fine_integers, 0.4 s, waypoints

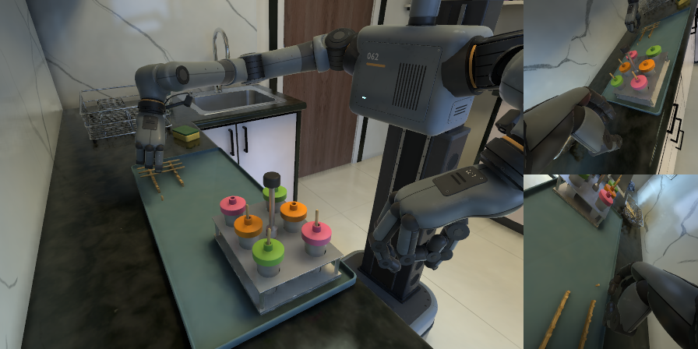R 696 -264 79, 14 -19 -97, 41 90 -12, 4, tips 17 32 108, 25 61 109, 6 44 75, -13 40 66. L 545 338 159, 0 -1 -100, -75 66 0, 30, tips 16 -23 124, 26 -70 124, 6 -70 124, -13 -40 66. Base. Camera 852 462 428, -49 -73 -48, -82 57 -2
69560,-26381,7924,6033,28888,-2391,354,1672,3207,10788,2517,6050,10901,560,4373,7476,-1311,4025,6625,54547,33754,15857,12958,-28573,60,3020,1624,-2302,12360,2562,-6989,12418,560,-6956,12425,-1308,-3994,6633,0,0,0

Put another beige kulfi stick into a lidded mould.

70836,-34799,4032,6024,29224,-3390,360,1666,3217,10787,2552,6054,10898,560,4375,7488,-1333,4039,6586,54555,33758,15845,12925,-28582,50,3076,1633,-2313,12361,2542,-6960,12378,560,-6963,12421,-1322,-4031,6607,-1,-2,-1
